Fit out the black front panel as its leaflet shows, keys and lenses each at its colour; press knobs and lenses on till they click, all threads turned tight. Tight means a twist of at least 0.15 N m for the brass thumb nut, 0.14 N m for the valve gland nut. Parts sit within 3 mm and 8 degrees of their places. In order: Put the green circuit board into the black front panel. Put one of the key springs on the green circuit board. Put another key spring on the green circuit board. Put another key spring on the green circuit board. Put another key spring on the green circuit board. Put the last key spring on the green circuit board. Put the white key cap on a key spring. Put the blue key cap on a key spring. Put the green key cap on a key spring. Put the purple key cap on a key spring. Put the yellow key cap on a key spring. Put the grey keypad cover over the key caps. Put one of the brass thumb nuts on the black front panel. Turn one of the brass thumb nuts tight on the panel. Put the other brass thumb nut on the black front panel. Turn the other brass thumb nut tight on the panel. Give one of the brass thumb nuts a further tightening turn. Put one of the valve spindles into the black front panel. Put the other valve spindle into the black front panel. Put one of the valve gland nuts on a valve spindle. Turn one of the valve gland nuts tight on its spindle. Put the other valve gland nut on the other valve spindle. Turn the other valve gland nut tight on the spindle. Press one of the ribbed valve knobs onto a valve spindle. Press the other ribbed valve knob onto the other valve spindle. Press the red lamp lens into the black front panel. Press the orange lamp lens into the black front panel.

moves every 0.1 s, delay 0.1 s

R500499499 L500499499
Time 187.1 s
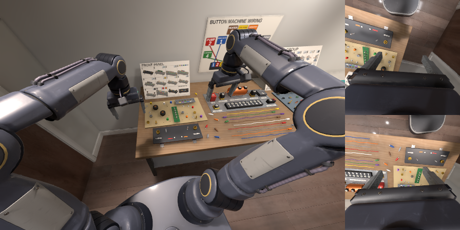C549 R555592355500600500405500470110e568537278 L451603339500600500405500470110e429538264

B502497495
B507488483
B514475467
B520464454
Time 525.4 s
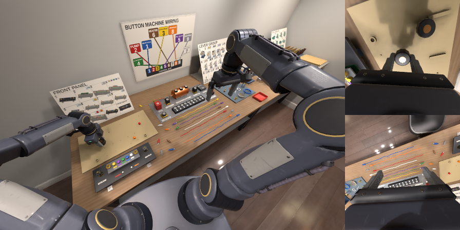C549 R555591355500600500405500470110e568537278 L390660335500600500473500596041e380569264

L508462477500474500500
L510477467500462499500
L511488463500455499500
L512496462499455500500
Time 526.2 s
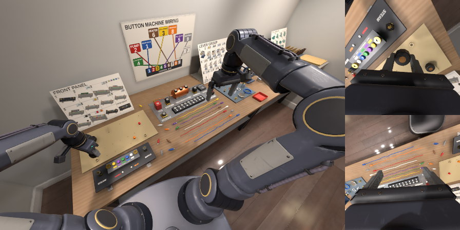C549 R555591356500600500405500470110e568537279 L399648306500600500400500509041e398545242

L512500463500456500500
L511503465500458500500
L508510475500470499500
L504517486500483499500
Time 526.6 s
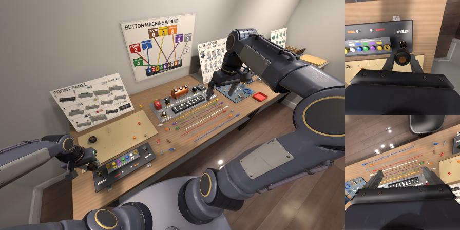C549 R555591356500600500405500470110e568537279 L403650293500600501412500453041e408540234

L502513494500494500500
hold
L500499499500500500500
hold
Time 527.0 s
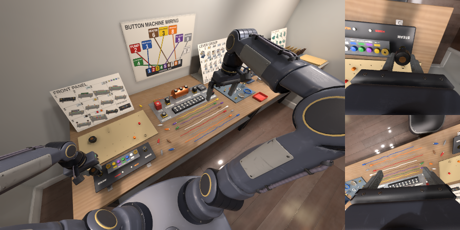C549 R555591356500600500405500470110e568537279 L403654291500600500415500448041e406540235

hold
L500501500
L500504500
L500506499
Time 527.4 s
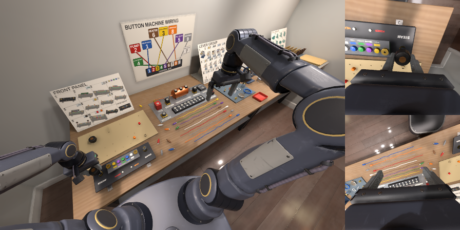C549 R555591356500600500405500470110e568537279 L403655292500600500415500448041e405541236

L500507499
L501504499e493504502
hold
hold
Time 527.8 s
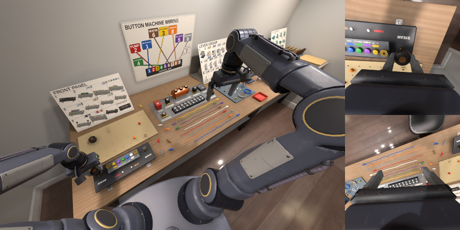C549 R555591356500600500405500470110e568537279 L403657292500600500415500448041e403542237

hold
L500504499
L500509499
L500511499
L500512499500499500500
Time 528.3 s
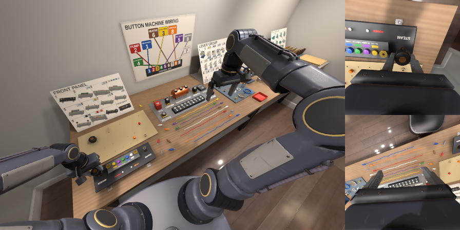C549 R555591356500600500405500470110e568537279 L403658292500600500415500448041e402543238

L500513499
hold
hold
L500508498
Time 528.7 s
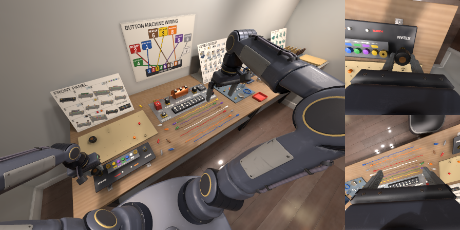C549 R555592356500600500405500470110e567537279 L403658292499600500415500447041e401543239

L500504498
L500500499
L501496499
hold
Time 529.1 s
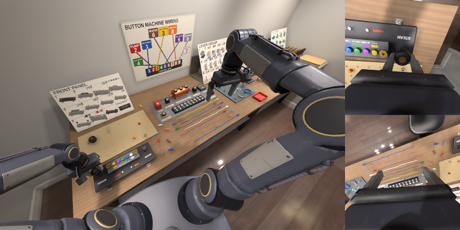C549 R555591356500600500405500470110e568537279 L403658292500600500415500447041e403543237

L501496499
hold
hold
L500496499500500500511
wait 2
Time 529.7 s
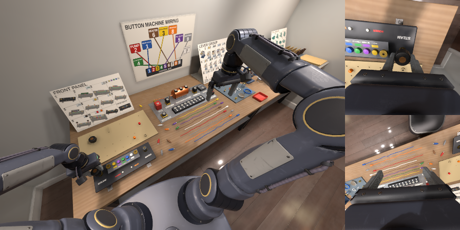C549 R555591356500600500405500470110e568537278 L404658292500600500415500447041e403542237

hold
hold
hold
L501501499
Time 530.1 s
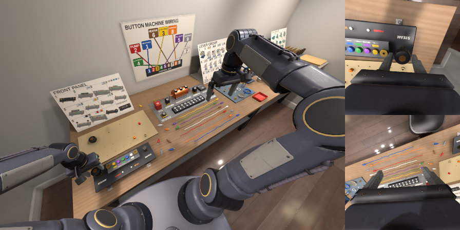C549 R555591356500600500405500470110e568537279 L403657292500600500415500447052e403542237

hold
hold
hold
L499485499
L497471503500500500508
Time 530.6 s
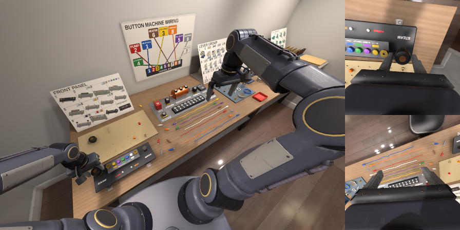C549 R555591356500600500405500470110e568537279 L404657292500600500415500447052e405541236

L488472517
L478482532
L471491542
L469497544
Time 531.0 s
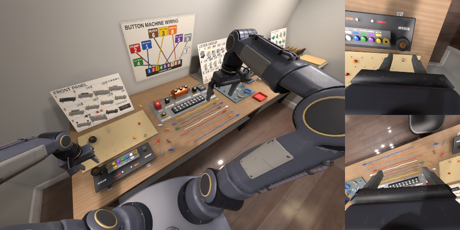C549 R555591356500600500405500470110e568537279 L397647301500600500415500447060e401543239

L470500544
L470500545e473525532
L470499544e476526532
L469500544e480527534
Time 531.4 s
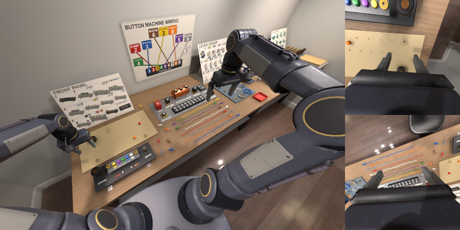C549 R555591356500600500405500470110e568537278 L384646321501600500415500447060e390554253

L470505543e484529536
L472512541e486532537
L479523531
L486532521
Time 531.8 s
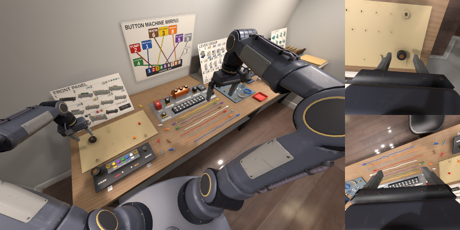C549 R555591355500600500405500470110e568537278 L371650339501600500415500447060e383567268

L493532510
L497526503
L500515500
hold
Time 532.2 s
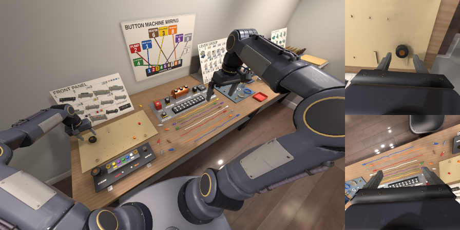C549 R555591355500600500405500470110e568537278 L368663344500600500415500447060e382573273

hold
hold
L500508499500501500500
L501516500
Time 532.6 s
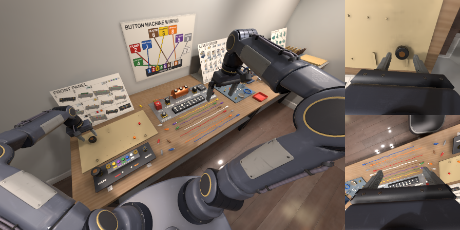C549 R555591355500600500405500470110e568537278 L368664344500600500415500447060e381574273

L501519500
L501516500
L501508499
hold
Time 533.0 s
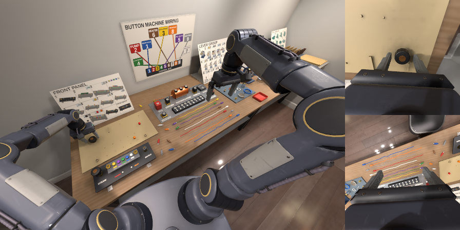C549 R555591355500600500405500470110e568537278 L369671344500600500415500448060e380577275

L500499499
L500499499500500500460
L500499499500500500460
L501499499500500500460
hold
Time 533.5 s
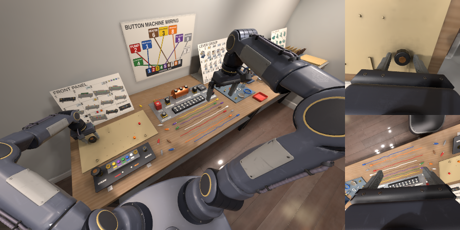C549 R555591355500600500405500470110e568537278 L369671344500600500415500448058e380577275

L500499499500500500460
L500499499500500500490
L500499499500500500490
L501499499500500500490
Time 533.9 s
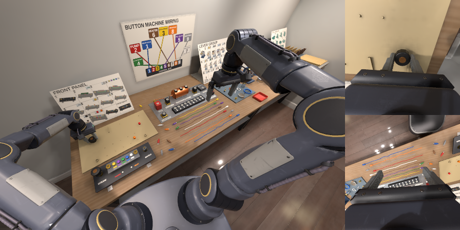C549 R555591355500600500405500470110e568537278 L369671344500600500415500448041e380577275

hold
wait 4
L500486500
L501471499
L505459498e506482490
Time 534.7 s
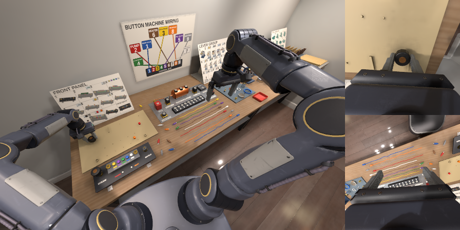C549 R555591355500600500405500470110e568537278 L369665344500600500415500448041e382574273

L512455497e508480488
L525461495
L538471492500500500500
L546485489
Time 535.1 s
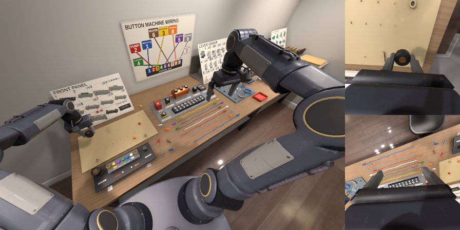C549 R555591355500600500405500470110e568537278 L379650342500600500415500448041e386564268

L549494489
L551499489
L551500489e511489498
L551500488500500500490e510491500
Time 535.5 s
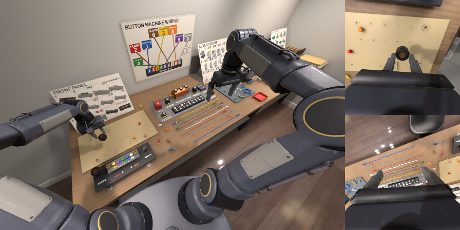C549 R555591355500600500405500470110e568537278 L400648337500600500415500448031e392557266

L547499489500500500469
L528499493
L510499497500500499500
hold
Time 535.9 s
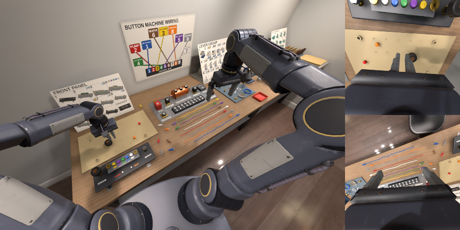C549 R555591355500600500405500470110e568537278 L413648334500600500415500448000e395554266

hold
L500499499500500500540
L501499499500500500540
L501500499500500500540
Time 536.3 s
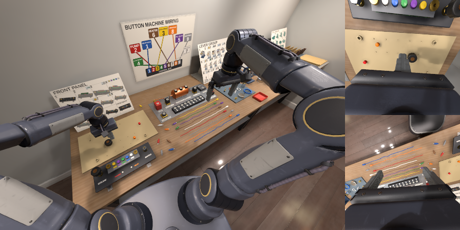C549 R555591355500600500405500470110e568537278 L413648334500600500415500448000e395554266

L500500499500500500540
L500500499500500500540
L500499499500500500540
L500499499500500500535
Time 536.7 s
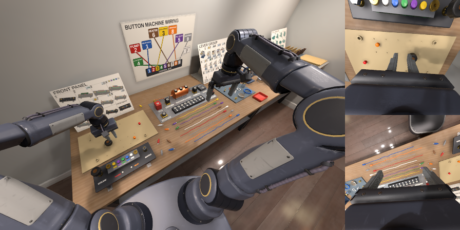C549 R555591355500600500405500470110e568537278 L413648334500600500415500448039e395554267

hold
hold
hold
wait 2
L492507501
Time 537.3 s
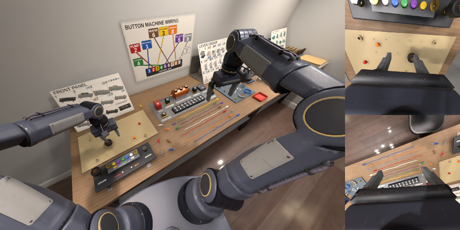C549 R555591355500600500405500470110e568537278 L413648334500600500415500448060e395554267

L484514503501500500500
L479518504
L479518504
L479519503
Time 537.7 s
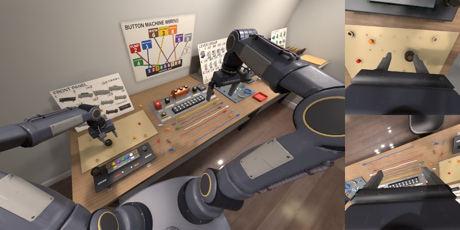C549 R555591355500600500405500470110e568537278 L405656336500600500415500448060e392558269

L479518503
L480517503
L485513503
L492507501
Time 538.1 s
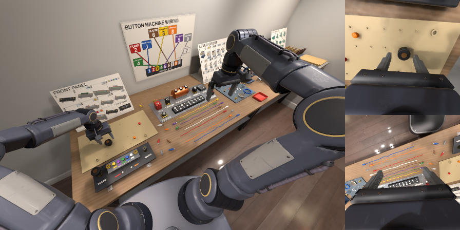C549 R555591355500600500405500470110e568537278 L397663338500600500415500448060e389563271

hold
hold
hold
L500508500
L500516500
